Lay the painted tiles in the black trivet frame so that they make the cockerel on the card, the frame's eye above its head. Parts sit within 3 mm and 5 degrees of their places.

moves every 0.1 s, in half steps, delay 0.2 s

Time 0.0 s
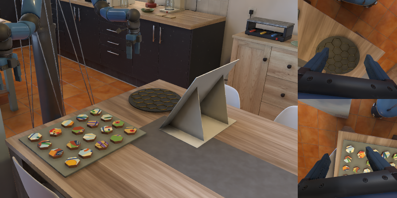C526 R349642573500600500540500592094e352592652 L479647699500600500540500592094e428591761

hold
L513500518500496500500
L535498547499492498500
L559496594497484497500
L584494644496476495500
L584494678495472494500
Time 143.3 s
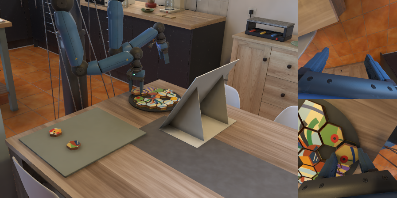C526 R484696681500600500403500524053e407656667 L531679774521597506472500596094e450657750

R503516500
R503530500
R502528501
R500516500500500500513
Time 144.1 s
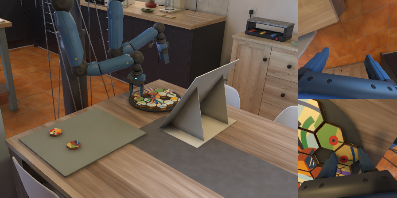C526 R485702681500600500403500524053e407656667 L531679774521597506472500596094e450657750

hold
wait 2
R497478498
R493458492500506500500
R480458477500522500500
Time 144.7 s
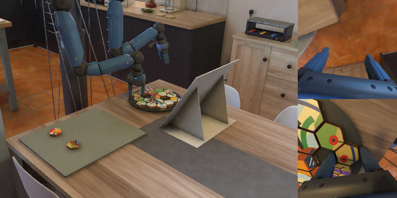C526 R485702681500600500403500524066e407656667 L531679774521597506472500596094e450657750

R463470456500542500500
R444480435500562500500
R430488421500576500500
R423494413500584500500
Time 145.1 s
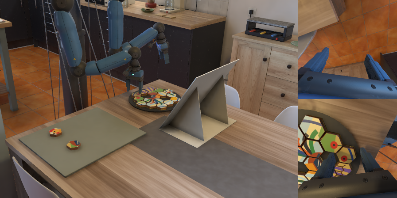C526 R480694676500600500408500540066e403656666 L531679774521597506472500596094e450657750

R423496410500586500500
R423500410499586502500
R421502409499588502500
R421502409499588502500
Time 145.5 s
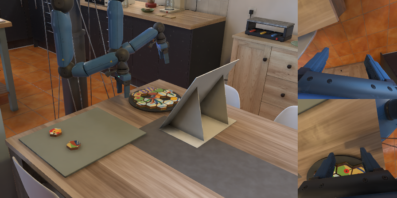C526 R464692658501600501449500586066e388657664 L531679774521597506472500596094e450657750

R421500409499588502500
R421500409499588502500
R422502407499588502500
R422502407499588502500
